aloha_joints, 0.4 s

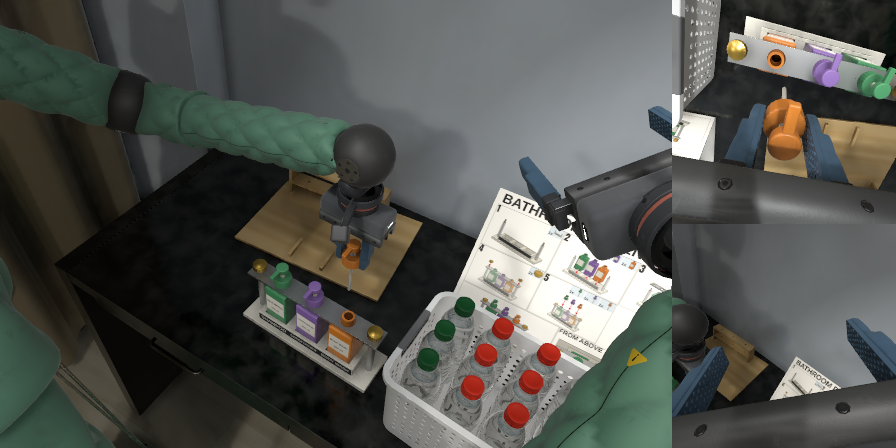R joints 1 36 40 126 -84 78 -55, 581 -511 629, 71 67 -21, 68 -59 43, 110. L joints 50 4 -75 97 50 -104 91, 586 -249 267, 0 0 -100, -14 99 0, 35. Torso joints 910. Base. Camera 129 -574 896, 55 44 -71, 66 -75 5
[0.875, 0.061, -1.310, 1.699, 0.876, -1.810, 1.595, 0.31, 0.020, 0.620, 0.699, 2.205, -1.466, 1.360, -0.964, 1.00, 0.910, 0.000, 0.000, 0.000]

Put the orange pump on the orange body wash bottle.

[0.843, 0.032, -1.341, 1.676, 0.841, -1.784, 1.607, 0.00, 0.021, 0.621, 0.697, 2.206, -1.467, 1.359, -0.963, 1.00, 0.910, 0.000, 0.000, 0.000]
